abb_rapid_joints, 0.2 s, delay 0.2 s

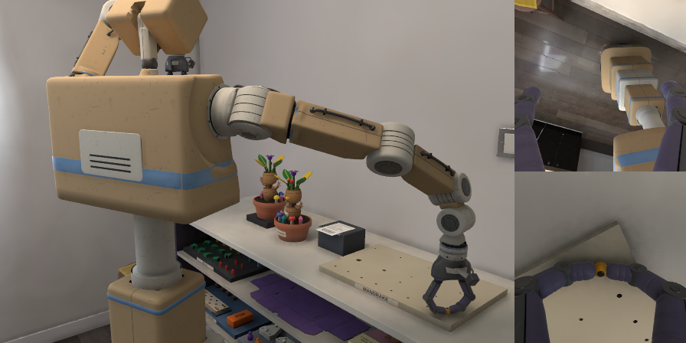R joints 62 66 -102 43 -54 18 -53, 280 -662 21, 0 0 -100, -60 80 0, 8, tips 0 -12 129, 0 12 130. L joints 151 5 -145 70 -84 70 -143, 403 244 505, 0 0 -100, 0 -100 0, 126, tips 0 75 146, 0 -74 147. Torso joints 589. Base. Camera -757 -741 565, 85 49 -20, 50 -87 -1
T_ROB_R: MoveAbsJ [61.5,65.7,-101.5,42.6,-54.1,18.2,-53.0], vmax, fine, tool0;
T_ROB_R: g_MoveTo 7.9;
T_ROB_R: Set_thumb [0.0,-12.0,129.1];
T_ROB_R: Set_index [0.0,12.5,129.8];
T_ROB_L: MoveAbsJ [151.2,4.5,-144.7,69.8,-83.9,70.1,-143.3], vmax, fine, tool0;
T_ROB_L: g_MoveTo 126.1;
T_ROB_L: Set_thumb [0.0,74.5,146.0];
T_ROB_L: Set_index [0.0,-74.1,146.5];
Set_torso [589.0];
Set_base [0.0,0.0,0.0];

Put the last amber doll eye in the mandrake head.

T_ROB_R: MoveAbsJ [63.5,68.0,-100.8,46.4,-56.0,16.1,-52.8], vmax, fine, tool0;
T_ROB_R: g_MoveTo 0.0;
T_ROB_R: Set_thumb [0.0,1.4,120.6];
T_ROB_R: Set_index [0.0,-9.1,115.7];
